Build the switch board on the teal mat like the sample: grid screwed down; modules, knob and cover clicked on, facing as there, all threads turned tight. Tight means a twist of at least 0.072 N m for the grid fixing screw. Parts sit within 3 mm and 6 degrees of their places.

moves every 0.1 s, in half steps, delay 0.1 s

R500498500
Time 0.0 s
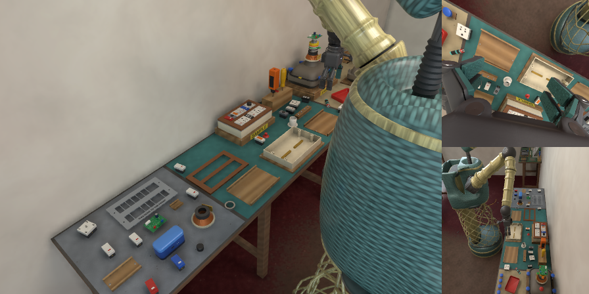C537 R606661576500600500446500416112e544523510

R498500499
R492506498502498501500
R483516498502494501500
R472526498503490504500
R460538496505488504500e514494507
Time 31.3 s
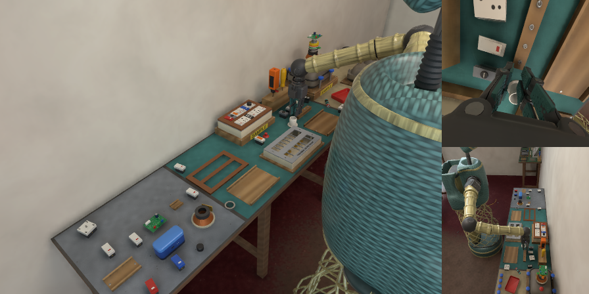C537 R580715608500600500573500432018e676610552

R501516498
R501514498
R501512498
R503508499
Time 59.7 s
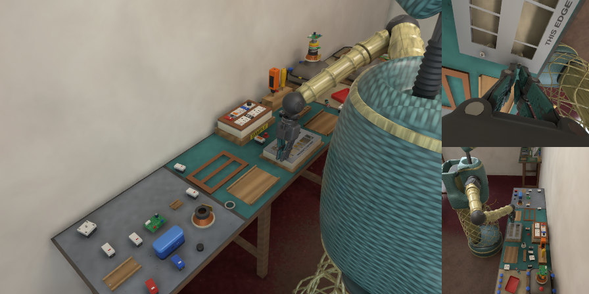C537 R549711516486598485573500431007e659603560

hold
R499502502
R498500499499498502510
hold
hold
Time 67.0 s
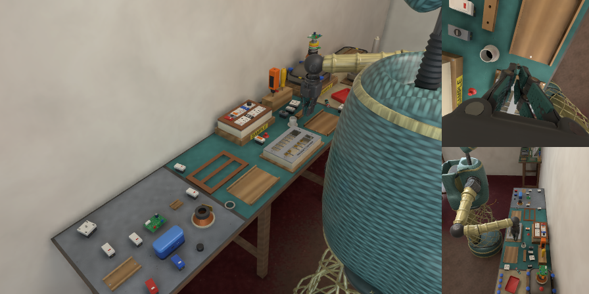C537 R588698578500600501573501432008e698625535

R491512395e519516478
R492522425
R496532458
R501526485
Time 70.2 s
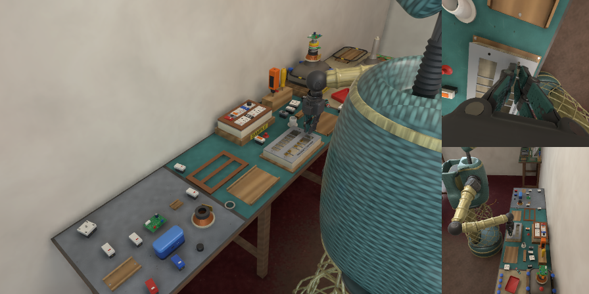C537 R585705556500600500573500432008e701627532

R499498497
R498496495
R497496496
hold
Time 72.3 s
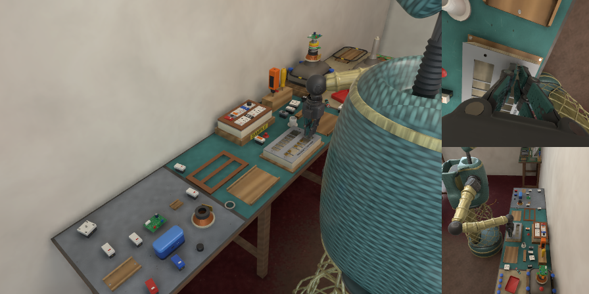C537 R586711555500600500573500432008e701626532

R499510497
hold
R500502500
hold
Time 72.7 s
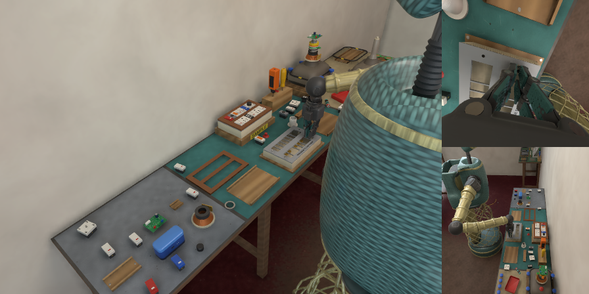C537 R586712555500600500573500432008e700626533

hold
R500502500500500500510
hold
hold
R498500499
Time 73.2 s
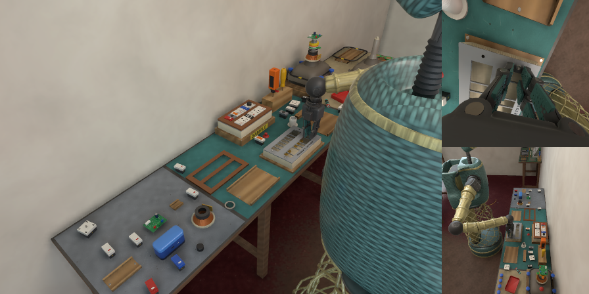C537 R586712555500600500573500432018e700626533

R500484500
R500458504
R504448529
R509460569
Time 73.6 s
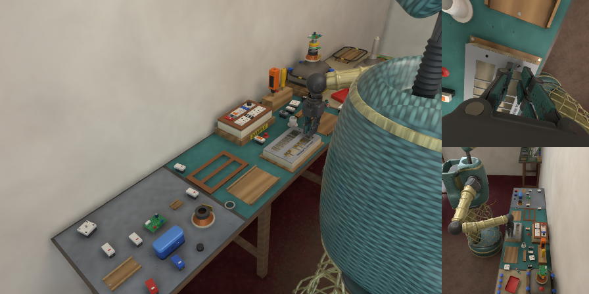C537 R586707557500600500573500432018e701627532

R514478600e492500507
R516492610e487496514
R516498610e482492518
R516498610
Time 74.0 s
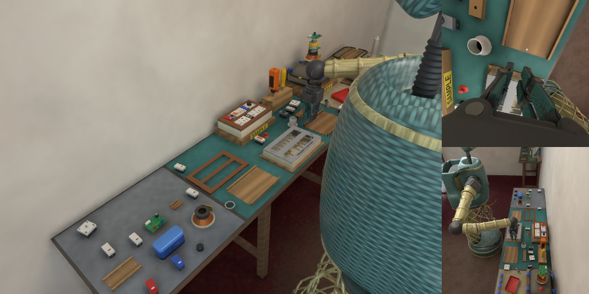C537 R589703578500600500573500432018e700627533

R516498610
R516498610
R517498608
R515498607
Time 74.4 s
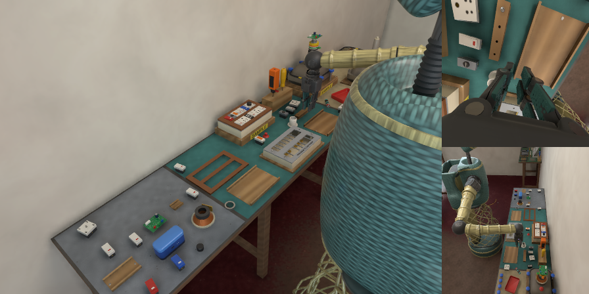C537 R594703603500600499573499432018e694622539

R513510602
R512530590
R507542563
R501542530
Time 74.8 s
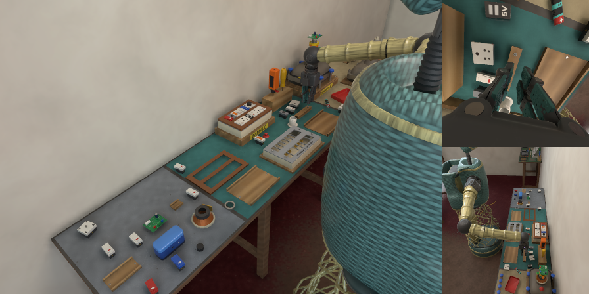C537 R597708625500600499573499432018e684615547

R498532504
R495514491
R495500487
R494498486
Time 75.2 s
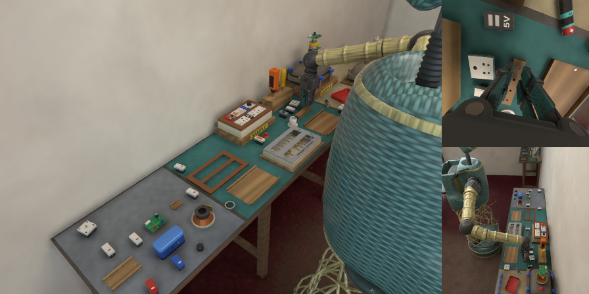C537 R598714628500600500573500432018e681613549

hold
R493498488
R494502488
R496504489
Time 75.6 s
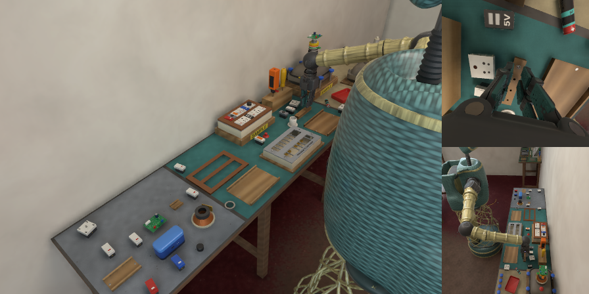C537 R598715628500600501573501431018e682614549

hold
hold
hold
hold
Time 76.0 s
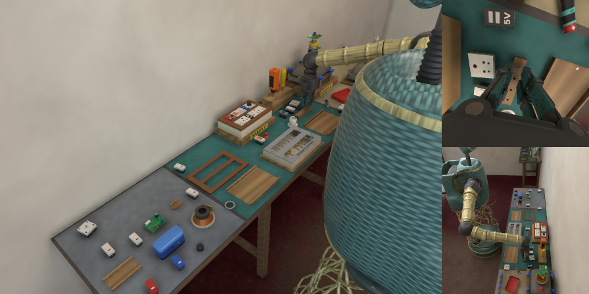C537 R597715628500600501573501431018e682614549

hold
hold
R499504493
R498506490
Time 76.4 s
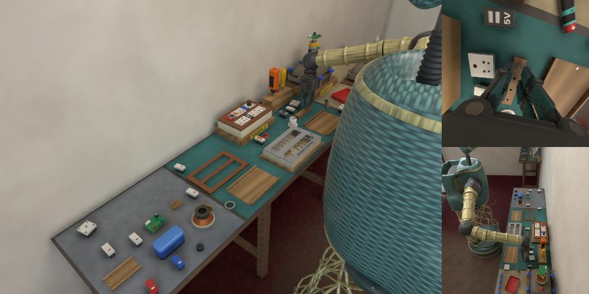C537 R597715628500600501573501431018e681613549

R499506488
hold
hold
hold
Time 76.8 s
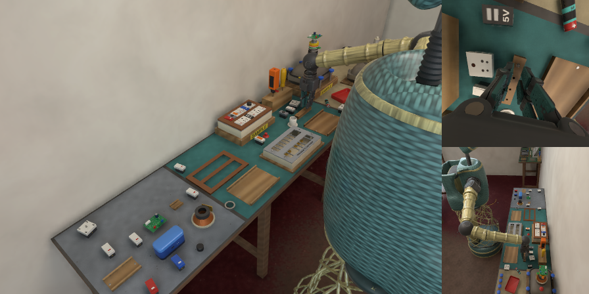C537 R597715627500600501573500432018e682614549

R497512492
R497522492
R499524493
R501520494
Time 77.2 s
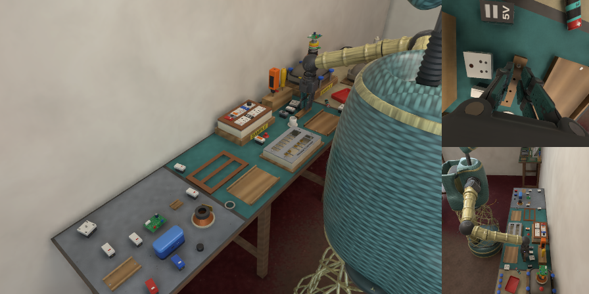C537 R597718627500600501573500432018e680613549

R500512496
R500506496500500500491
R500506496498500499482
hold
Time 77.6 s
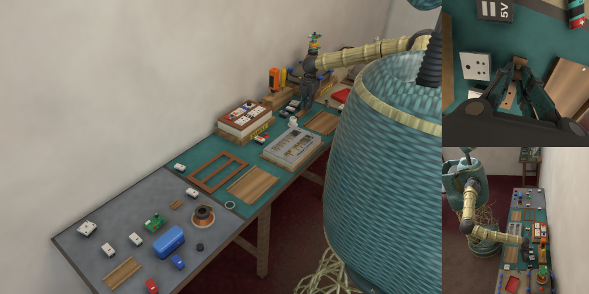C537 R597719626500600501573500432010e680612550

R500506496
R500502496
R500478496
R500448496
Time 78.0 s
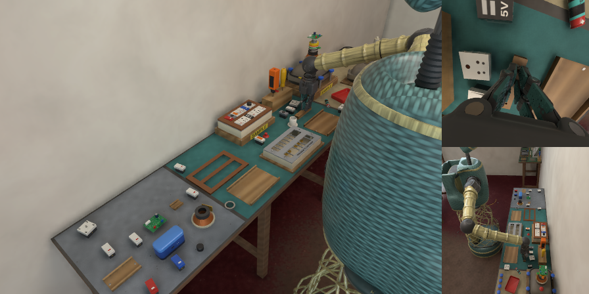C537 R597719626501600500573500432008e679612550

R496422485
R492412471
R476430439
R464460409
